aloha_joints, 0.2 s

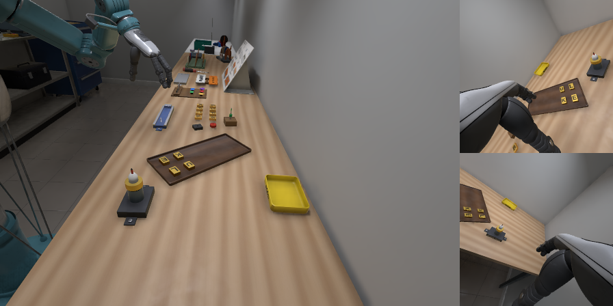R joints 88 34 -70 134 60 -108 89, 396 -103 292, 0 0 -100, 100 0 0, 96, tips 15 -12 123, 21 106 124, 4 106 125. L joints 31 47 -6 118 44 -96 24, 475 348 222, 0 0 -100, -100 0 0, 96, tips 15 12 123, 21 -106 124, 4 -106 125. Torso joints 386. Base. Camera 907 -243 423, -21 82 -53, 95 30 9
[0.541, 0.816, -0.099, 2.061, 0.774, -1.672, 0.417, 1.00, 0.015, 0.012, 0.123, 0.021, -0.106, 0.124, 0.004, -0.106, 0.125, 1.542, 0.592, -1.222, 2.334, 1.040, -1.889, 1.545, 1.00, 0.015, -0.012, 0.123, 0.021, 0.106, 0.124, 0.004, 0.106, 0.125, 0.386, 0.000, 0.000, 0.000]

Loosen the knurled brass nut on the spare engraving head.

[0.543, 0.815, -0.100, 2.061, 0.774, -1.673, 0.417, 1.00, 0.015, 0.012, 0.123, 0.021, -0.106, 0.124, 0.004, -0.106, 0.125, 1.542, 0.594, -1.222, 2.333, 1.040, -1.888, 1.543, 1.00, 0.015, -0.012, 0.123, 0.021, 0.106, 0.124, 0.004, 0.106, 0.125, 0.386, 0.043, 0.040, -0.039]
